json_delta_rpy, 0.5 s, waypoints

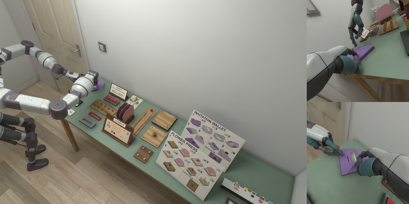R 793 -72 68, -28 0 -96, 64 75 -18, 0, tips 45 96 117, 40 136 150, 7 50 81. L 697 100 8, 28 -14 -95, -86 40 -31, 0, tips 44 -96 117, 40 -137 149, 8 -50 80. Base. Camera 576 -1625 1466, 34 59 -73, 89 -46 4

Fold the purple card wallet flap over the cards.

{"right": {"position": {"x": 5.7, "y": 0.1, "z": 13.4}, "rotation": {"roll": -3.7, "pitch": -5.3, "yaw": 0.8}, "thumb": {"thumb_x": -0.1, "thumb_y": -0.1, "thumb_z": 0.0}, "index": {"index_x": -0.4, "index_y": -0.4, "index_z": 0.1}, "middle": {"middle_x": 0.0, "middle_y": -0.7, "middle_z": 0.5}}, "left": {"position": {"x": 0.0, "y": -0.1, "z": -1.9}, "rotation": {"roll": 0.1, "pitch": 0.1, "yaw": 0.0}, "thumb": {"thumb_x": 0.0, "thumb_y": 0.1, "thumb_z": 0.0}, "index": {"index_x": -0.1, "index_y": 1.5, "index_z": 0.6}, "middle": {"middle_x": 0.0, "middle_y": 0.7, "middle_z": 0.5}}}
